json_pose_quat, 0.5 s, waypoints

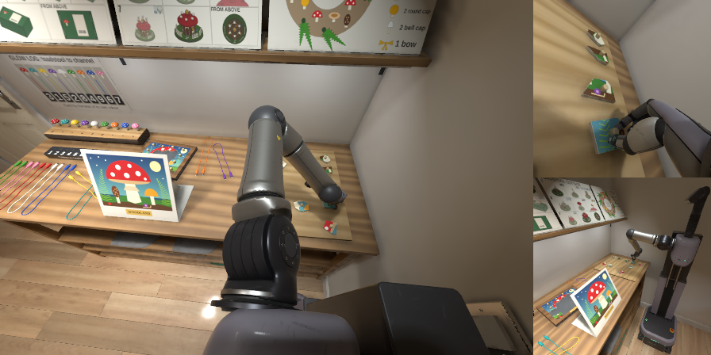R -181 -473 34, 0 0 -100, -77 -64 0, 1, tips 12 29 105, 13 50 106, 5 36 62, -8 34 55. Base. Head -85 52. Camera 55 -77 684, 5 -61 -79, -100 -9 0
{"arm": {"position": [-0.181, -0.473, 0.034], "rotation": [0.001, -0.904, 0.427, -0.001], "gripper": 0.001, "thumb": [0.012, 0.029, 0.105], "index": [0.013, 0.050, 0.106], "middle": [0.005, 0.036, 0.062], "ring": [-0.008, 0.034, 0.055]}, "base": [0.000, 0.000, 0.000], "head": [-1.484, 0.909]}

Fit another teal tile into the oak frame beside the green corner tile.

{"arm": {"position": [-0.180, -0.475, 0.051], "gripper": 0.000, "thumb": [0.013, 0.038, 0.102], "index": [0.014, 0.042, 0.103], "middle": [0.005, 0.037, 0.057], "ring": [-0.008, 0.034, 0.051]}}
